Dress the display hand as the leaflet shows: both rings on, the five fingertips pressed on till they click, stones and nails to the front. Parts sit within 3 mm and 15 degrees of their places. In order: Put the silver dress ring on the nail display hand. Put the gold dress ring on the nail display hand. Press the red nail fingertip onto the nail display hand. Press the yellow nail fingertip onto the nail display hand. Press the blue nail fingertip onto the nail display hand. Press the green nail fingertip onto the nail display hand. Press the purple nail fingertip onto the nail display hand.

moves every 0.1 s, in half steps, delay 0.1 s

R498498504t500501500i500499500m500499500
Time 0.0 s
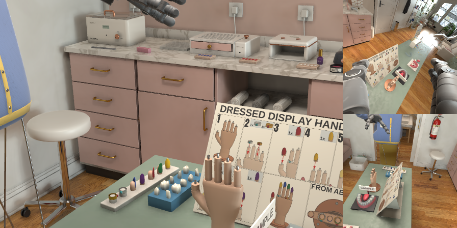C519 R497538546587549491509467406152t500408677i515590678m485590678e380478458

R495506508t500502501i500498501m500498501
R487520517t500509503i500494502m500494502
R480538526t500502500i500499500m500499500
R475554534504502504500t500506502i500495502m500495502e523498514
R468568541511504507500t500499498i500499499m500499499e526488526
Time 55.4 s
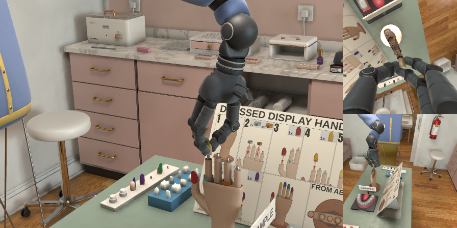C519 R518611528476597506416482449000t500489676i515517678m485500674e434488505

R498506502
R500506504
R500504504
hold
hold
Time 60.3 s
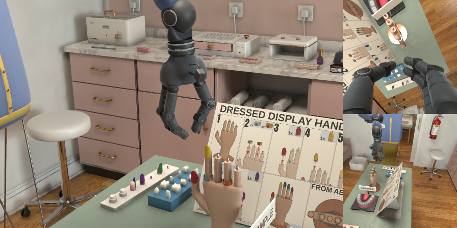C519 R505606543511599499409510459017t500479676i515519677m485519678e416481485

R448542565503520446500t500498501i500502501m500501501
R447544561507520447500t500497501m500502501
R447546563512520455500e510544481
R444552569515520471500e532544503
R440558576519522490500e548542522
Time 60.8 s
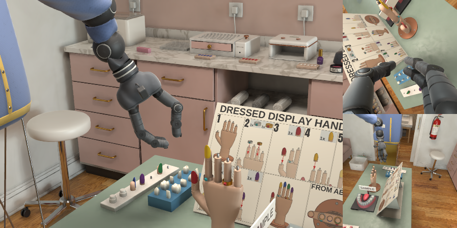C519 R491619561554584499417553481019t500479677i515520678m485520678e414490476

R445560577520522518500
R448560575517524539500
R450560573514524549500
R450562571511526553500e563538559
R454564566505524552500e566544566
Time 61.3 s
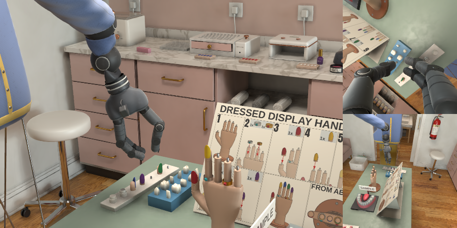C519 R476636580526597502404526508019t500478677i515520678m485520678e430499490

R457566562500522546500e566554566
R466562551499514534500e555558553
R475552536500508520500e537546535
R484540520e522536518
R493524509e510526505
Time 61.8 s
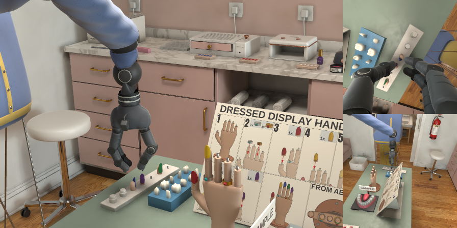C519 R468652591500600500402500519019t500478677i515520678m485520678e442510503

R498510502
hold
hold
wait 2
R498506502
R498516500498498500500
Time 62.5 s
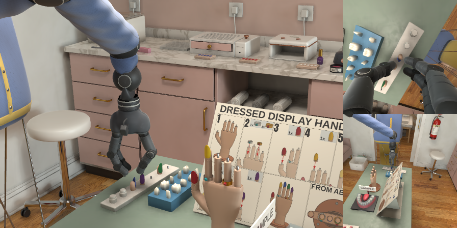C519 R468653591501600500402500519019t500478677i515520678m485520678e443512502

R498524500
R498530500
R498530502
R498526502
R498520502
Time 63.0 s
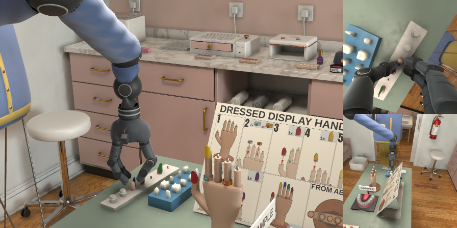C519 R468661590500600500402500518019t500478677i515520678m485520678e445518503

R498514502
hold
R500500504500500500500
Rt500504500i500496500m500495500
Rt500505500i500495500
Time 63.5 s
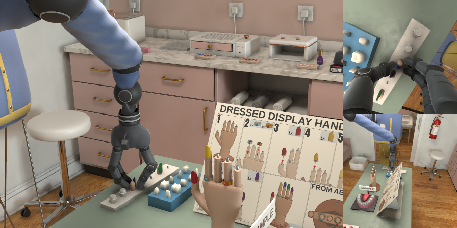C519 R467664591500600500402500518019t500479677i515520678m485520678e445520504

Rt500505500i500495500m500494500
Rt500505500i500495500m500494500
Rt500500499i500499500m500494500
Rt500499500m500494500
Rt500502499i500497499m500499499
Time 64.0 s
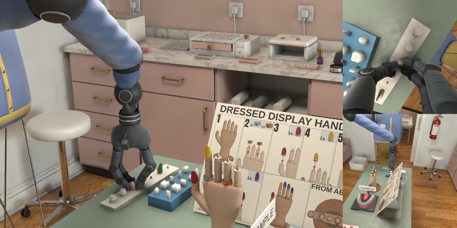C519 R467663591500600500402500518008t500483677i515516679m485512678e445520504

Rt500506498i500495498m500498498
hold
Rt500505499
Ri500495498
Rt500503499i500494498
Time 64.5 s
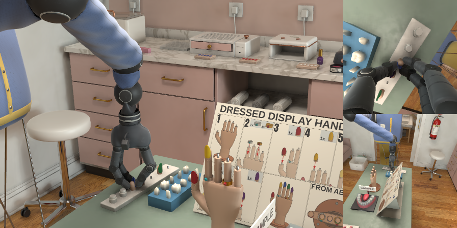C519 R467664591500600500402500518005t500485676i515516679m485508677e445520504

hold
R498496502
R498492502
R500484502
R500476502
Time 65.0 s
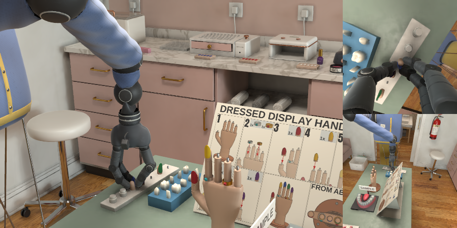C519 R467663591500600500402500518005t500485676i515516679m485508677e445519503

R498468502e492476497
R498464502e490470495
R498462504
R498468504
R500478502
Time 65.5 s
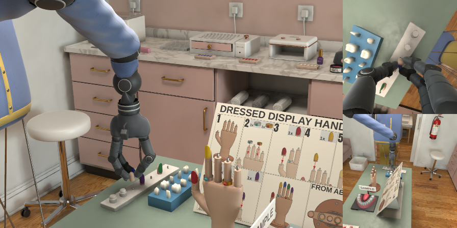C519 R467654591500600500402500518005t500485676i515516679m485508677e443512503

R500488500
hold
hold
hold
R502480500t500508497i500490497m500497499
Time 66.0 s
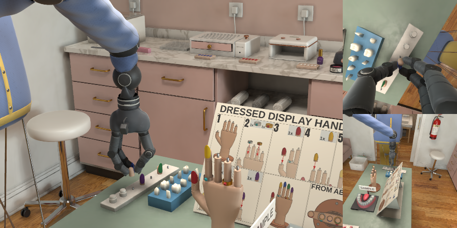C519 R467652590500600500402500518005t500485676i515516679m485508677e442511502

R506462495500502498500t500515494i500485494m500491497
R513444485501512492500t500520491i500481492m500488495
R520436472505526484500i500480491
R527432459508548475500i500478491m500493497e446466437
R530436455511566469500e444472433
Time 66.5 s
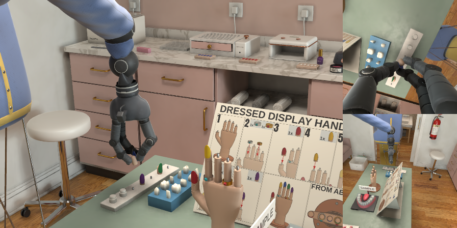C519 R471640586509600502406508532000t500488675i515517679m485500674e436504496

R534442453515574467500e444484431
R536448451519574466500e446496435
R538452448523574464500e448502436
R538452448527572463500e449504440
R539454446531572465500
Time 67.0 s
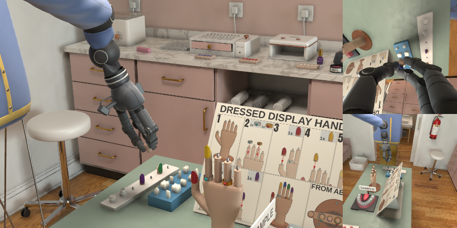C519 R483624570544590502459518589000t500488675i515517679m485500674e419500476

R543454442535574469500
R550454435540580480500e456514452
R556452431546582496500i500477490e456506460
R556454435545580510500e463502465
R554456435546578520500e469504473
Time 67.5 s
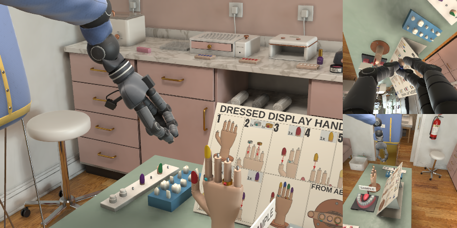C519 R497612552553585497531484594000t500488675i515517679m485500674e408501465

R553460437542574526500e480508480
R555460437543576528500e491512487
R554464435539576531500e504514496
R554466435535574531500e514516505
R553474437527564530500e525516514
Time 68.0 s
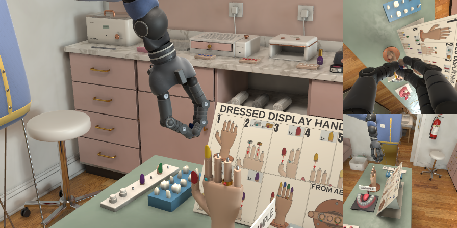C519 R511603534527596504587473541000t500488675i515517679m485500674e407503463

R551480441521550528500e530500525
R544492450514532521500e527484530
R533502461505518510500t500516493i500476490e518488522
R518510476500506502500
R507512489
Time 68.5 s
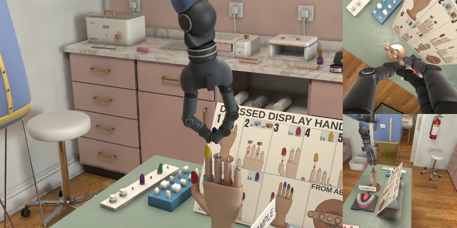C519 R521602522513599510598485513000t500488675i515517679m485500674e412501468

R500510498
hold
hold
hold
hold
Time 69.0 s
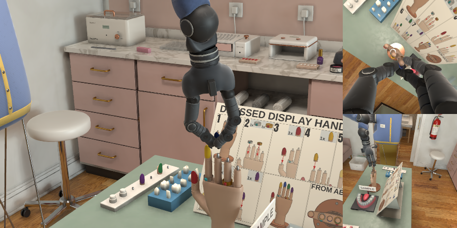C519 R521604521514599510598485513000t500488676i515517679m485500674e412503468

R498504502500504502500
R498510502502506504500
R500514502502504504500
R500512502
R498510504
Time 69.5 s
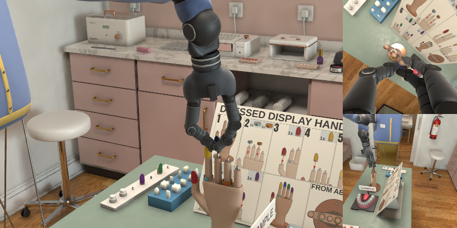C519 R521607521512599511599487510000t500488676i515517679m485500674e414505468

R498506504
R498506504
R498506502
R498508502i500476489
R500508502
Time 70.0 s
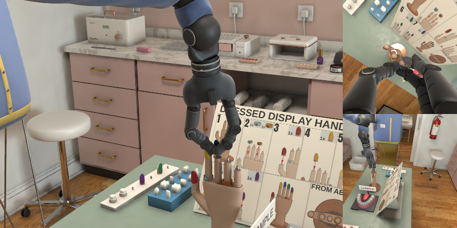C519 R521609521512599511599487510000t500488676i515517679m485500674e414506468

hold
hold
hold
R498506504
R498510504
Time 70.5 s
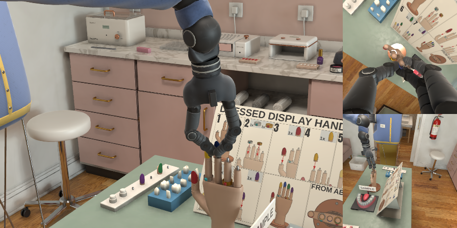C519 R521609521512599511599487510000t500488676i515516679m485500674e414506468

R498514502
R498514502
R498516502
hold
R498510504
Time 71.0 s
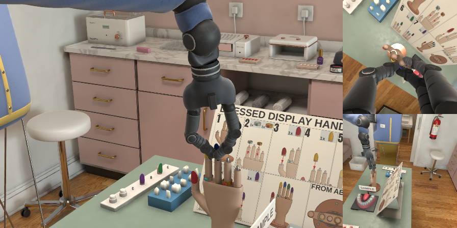C519 R521611521512599511599487510000t500488676i515516679m485500674e414508467

hold
Rt500515494i500475489
hold
R498508504
R498500504
R498492504
R498492504
R498492504
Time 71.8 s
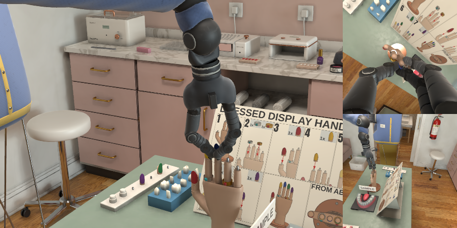C519 R521611521512599511599487510000t500488676i515516679m485499674e414507467

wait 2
R498496504
R498498504t500512495i500481492m500496498
Rt500504498i500493497m500499499
Rt500499500i500501500m500501500
Rt500498500i500502500m500502500
Rt500497500i500503500m500503500
